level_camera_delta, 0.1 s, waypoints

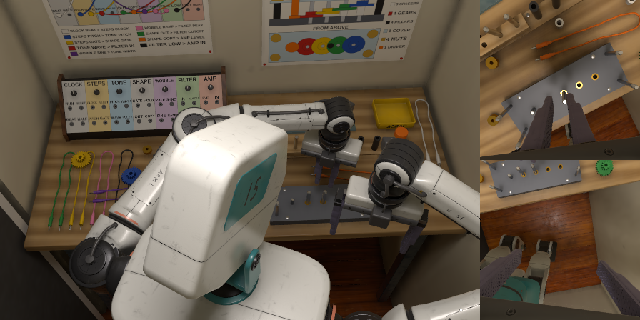R 230 909 441, 0 100 0, 95 0 -30, 128. L 183 1065 675, 1 100 2, 95 0 -33, 22. Base. Camera 1178, -2 82 57, 100 3 0

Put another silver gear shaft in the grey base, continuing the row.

R499500500500500501500 L493490522498497501506 B500500501
